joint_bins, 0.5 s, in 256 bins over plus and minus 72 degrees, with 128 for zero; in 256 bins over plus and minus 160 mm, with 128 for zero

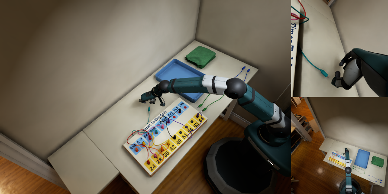R joints 49 47 66 28 -18, 548 -547 78, -10 -17 -98, 83 -56 1, 11, tips 17 28 106, 18 65 107, 6 43 73. Torso joints 486. Base. Camera 826 134 1098, -22 -57 -79, -89 46 -8

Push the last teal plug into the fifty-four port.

128 129 127 128 125 31 128 128 129 128 128 129 128 128 128 128 128 128 128
